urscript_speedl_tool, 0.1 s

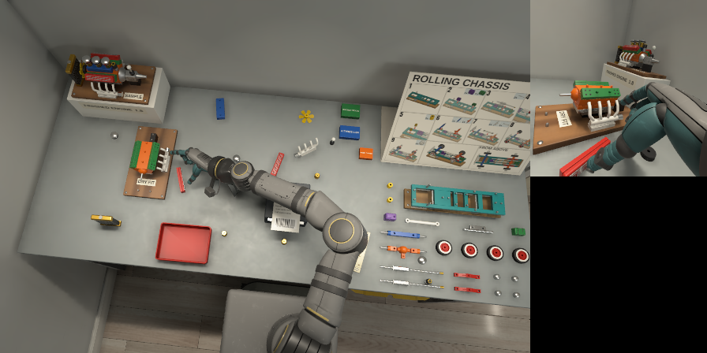R -241 1090 387, -69 72 -10, -49 -36 79, 60, tips 13 -10 103, 13 89 104, 5 37 63. Base. Camera 1153, 0 95 31, 100 0 0

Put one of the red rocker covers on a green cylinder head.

speedl(in_tool([-0.028, -0.038, 0.001, 0.06, 0.14, 0.68]), a=5)
rq_move(63)
set_thumb([0.000, 0.000, 0.000])
set_index([0.000, 0.000, 0.000])
set_middle([0.000, 0.000, 0.000])
set_base([0.000, 0.000, 0.00])
